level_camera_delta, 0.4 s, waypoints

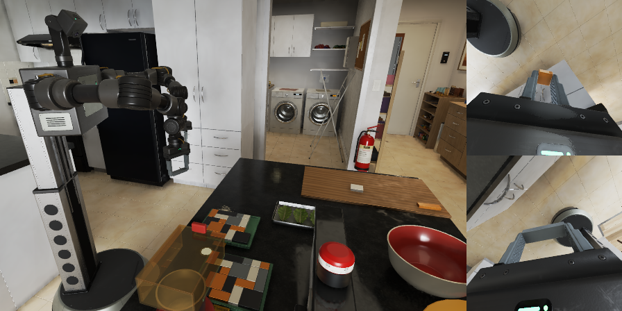R -246 481 1057, 0 100 0, -68 0 -73, 77. L -302 483 1474, 1 100 -1, 90 0 43, 25. Base. Camera 1496, 0 36 93, 100 0 0

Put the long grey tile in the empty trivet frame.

R503502496501501501496 L504500496501500501496 B574495413
